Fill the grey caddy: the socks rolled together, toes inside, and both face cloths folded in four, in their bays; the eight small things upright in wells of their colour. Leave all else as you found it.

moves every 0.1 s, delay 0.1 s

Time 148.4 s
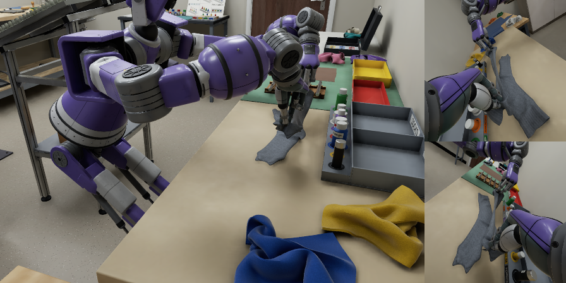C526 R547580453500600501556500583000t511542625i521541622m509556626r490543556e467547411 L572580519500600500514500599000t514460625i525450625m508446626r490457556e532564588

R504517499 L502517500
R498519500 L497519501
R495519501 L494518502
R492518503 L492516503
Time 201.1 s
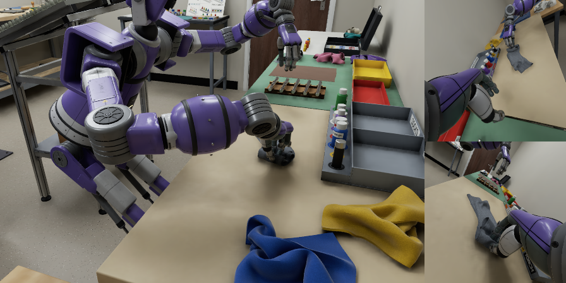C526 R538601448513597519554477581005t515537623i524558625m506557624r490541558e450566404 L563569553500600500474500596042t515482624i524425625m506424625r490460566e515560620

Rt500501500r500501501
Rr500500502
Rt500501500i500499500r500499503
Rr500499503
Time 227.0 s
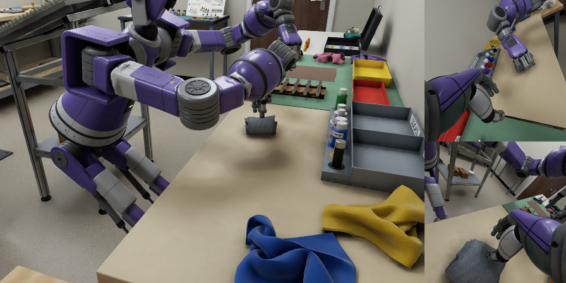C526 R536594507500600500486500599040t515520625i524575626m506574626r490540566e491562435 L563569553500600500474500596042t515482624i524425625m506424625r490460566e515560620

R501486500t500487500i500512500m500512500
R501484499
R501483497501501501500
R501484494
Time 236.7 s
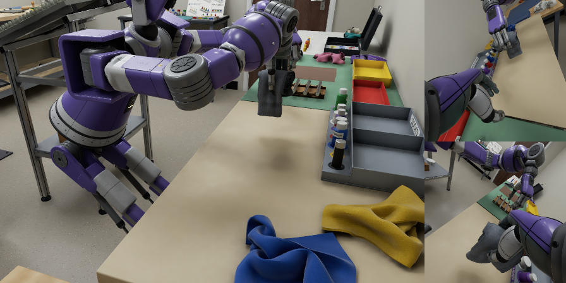C526 R542569496500600499526501597031t515523624i521569625m504569625r487564622e486547428 L563569553500600500474500596042t515482624i524425625m506424625r490460566e515560620

hold
hold
hold
hold
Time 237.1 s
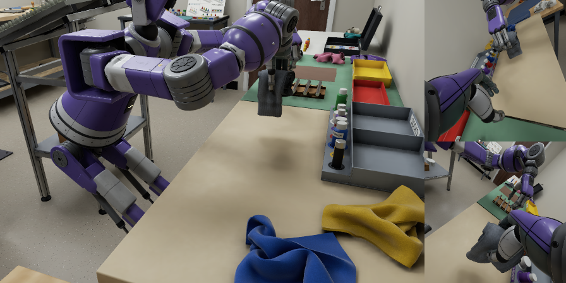C526 R542569496500600499526501597031t515523624i521569625m504569625r487564622e486547428 L563569553500600500474500596042t515482624i524425625m506424625r490460566e515560620

hold
hold
hold
hold
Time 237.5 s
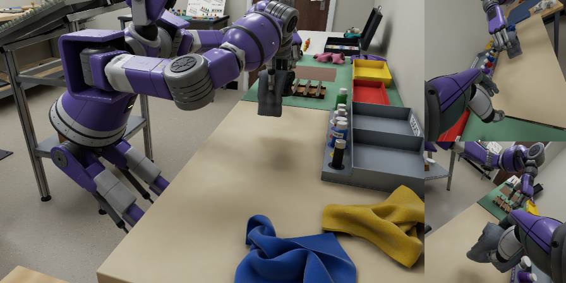C526 R542569496500600499526501597031t515523624i521569625m504569625r487564622e486547428 L563569553500600500474500596042t515482624i524425625m506424625r490460566e515560620

hold
R500498500501502500500
R501496499501504500500
R502495498501507499500
R502493498501509499500
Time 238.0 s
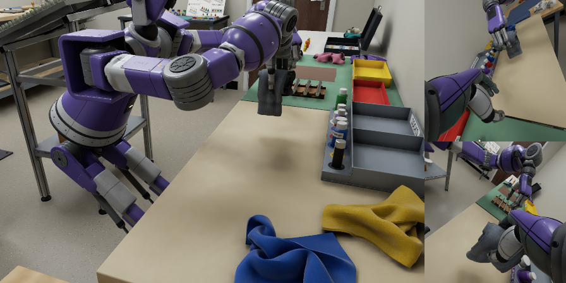C526 R543568496500600500529500596031t515523624i521569625m504569625r487564622e486547428 L563569553500600500474500596042t515482624i524425625m506424625r490460566e515560620

R503491498502510499500
R504489498503512498500
R504489497502513498500e493492493
R504489497502513498500e492490493
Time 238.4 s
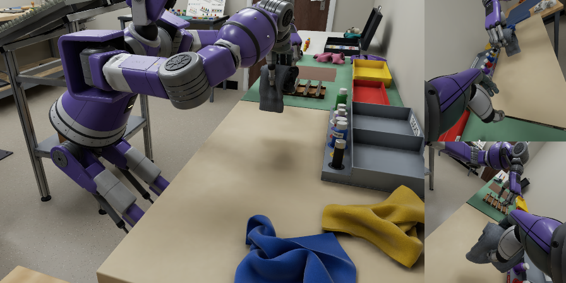C526 R544564495502600503543496590031t515523624i521569625m504568625r487564622e484545425 L563569553500600500474500596042t515482624i524425625m506424625r490460566e515560620

R504490497503513498500
R504490496503513499500
R503490497502513499500
R504489498502513498500
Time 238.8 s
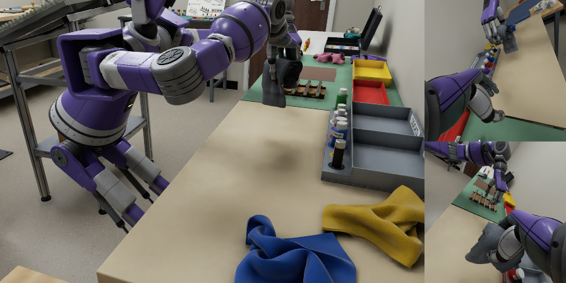C526 R546560493505600506560492579031t515523624i521569625m504568625r487564622e481542423 L563569553500600500474500596042t515482624i524425625m506424625r490460566e515559620

R504489497502513498500
R504489497502513498500
R503491498502511498500
R502493498502509499500
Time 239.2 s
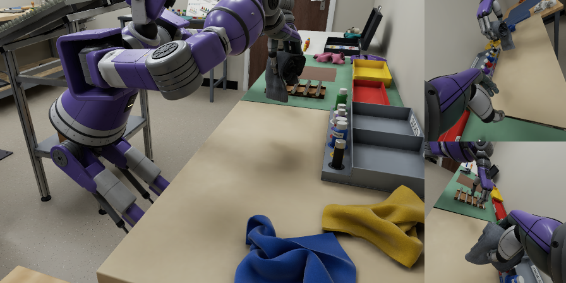C526 R548554492510599508576487564031t515523624i521569625m504568625r487564622e479538422 L563569553500600500474500596042t515482624i524425625m506424625r490460566e515559620

R501495499501506500500
R501497499500503500500
R501499500500501499500
hold
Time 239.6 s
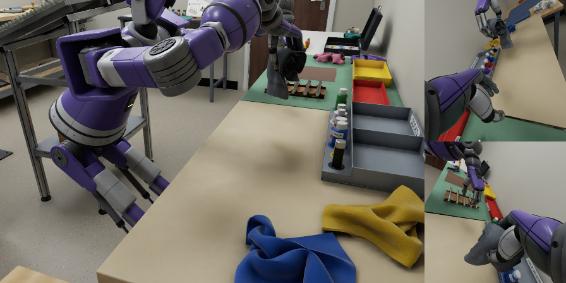C526 R548553492511599508581486558031t515523624i521569625m504568625r487564622e479537421 L563569553500600500474500596042t515482624i524425625m506424625r490460566e515559620

hold
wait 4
B502502500
B508508500
R501500500 B516516500
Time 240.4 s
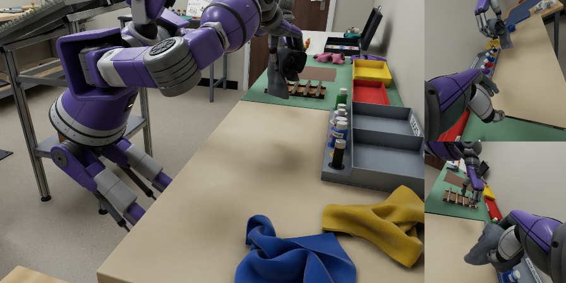C526 R549552492512599508581485557031t515523624i521569625m504568625r487564622e479537422 L563569553500600500474500596042t515482624i524425625m506424625r490460566e515559620

R503501501500500501500 B523523500
B524524499
B520520499
B512512500
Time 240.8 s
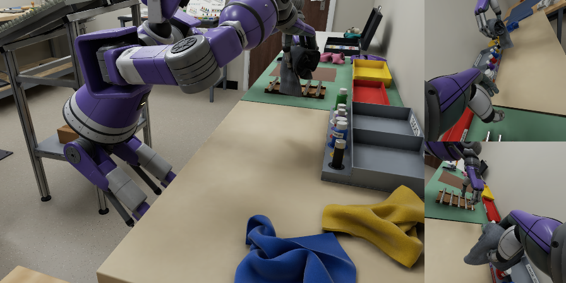C526 R562553498511599508581486557031t515523624i521569625m504568625r487564622e493537428 L577569559500600500474500596042t515482624i524425625m506424625r490460566e529559627

hold
B500499500
B500500500
B502502500
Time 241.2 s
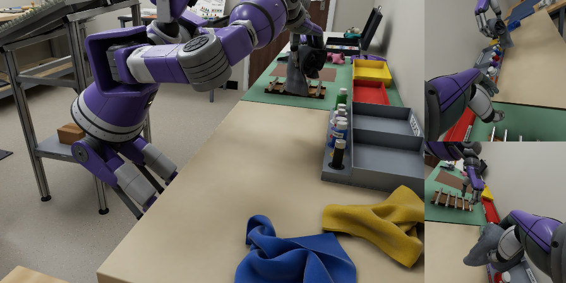C526 R564552498511599508581486557031t515523624i521569625m504568625r487564622e494537429 L578569560500600500474500597042t515482624i524425625m506424625r490460566e531559627

B503503500
B503503500
B504504500
B504504500
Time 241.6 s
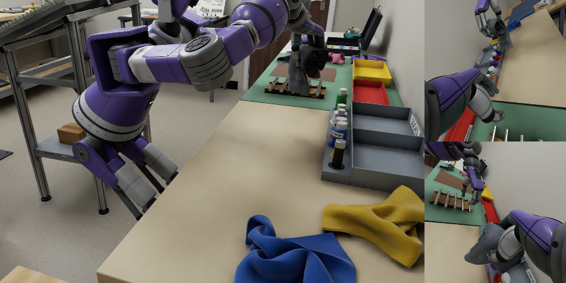C526 R566552499511599508581486557031t515523624i521569625m504568625r487564622e496537430 L580569561500600500474500596042t515482624i524425625m506424625r490460566e533559628

B505505500
B506505500
B506506500
B506506500
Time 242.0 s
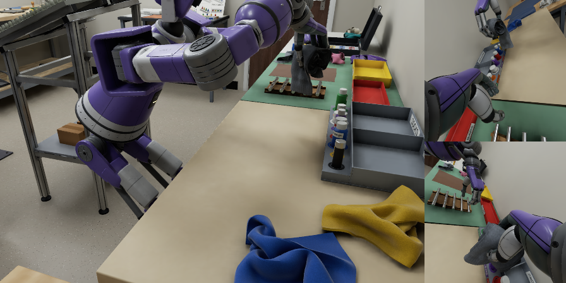C526 R568552501511599508581486557031t515523624i521569625m504568625r487564622e498537430 L583569562500600500474500596042t515482624i524425625m506424625r490460566e535559629

B506506500
B507507500
B507507500
B507507499
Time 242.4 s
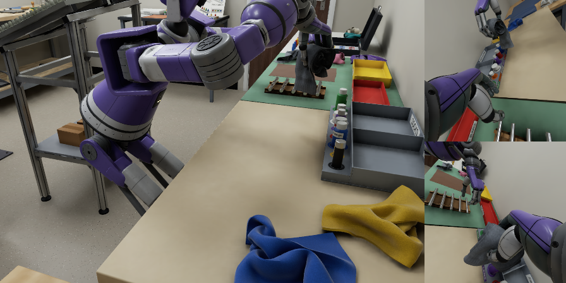C526 R572552502511599508581486557031t515523624i521569625m504568625r487564622e502537432 L586569564500600500474500596042t515482624i524425625m506424625r490460566e538559631

B507507499
B508508500
B508508500
B508507500
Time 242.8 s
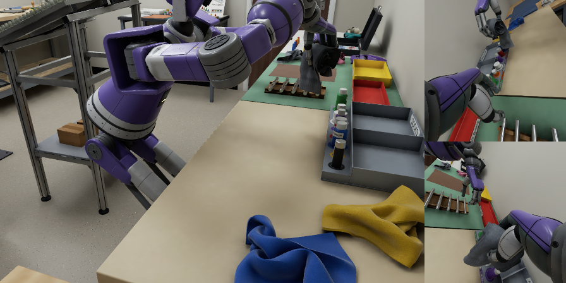C526 R576552504511599508581486557031t515523624i521569625m504568625r487564622e507537435 L591569566500600500474500597042t515482624i524425625m506424625r490460566e544559633

B507507500
B507507500
B507507500
B507507500
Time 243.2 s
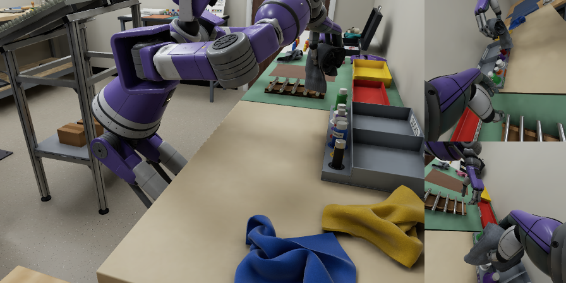C526 R580552506511599508581486557031t515523624i521569625m504568625r487564622e510537436 L595569567500600500474500597042t515482624i524425625m506424625r490460566e547559634

B506506500
B506506500
B506506500
B505506500
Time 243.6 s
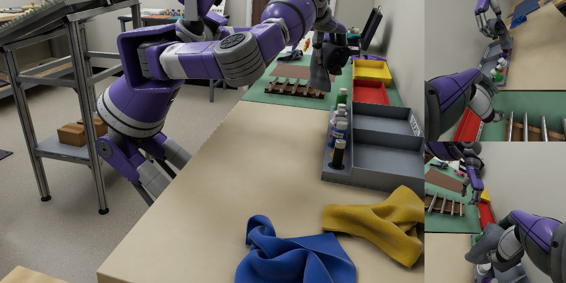C526 R584552508511599508581486557031t515523624i521569625m504568625r487564622e514537438 L599569569500600500474500597042t515482624i524425625m506424625r490460566e551559637

B505505500
B504504500
B504503500
B503503500
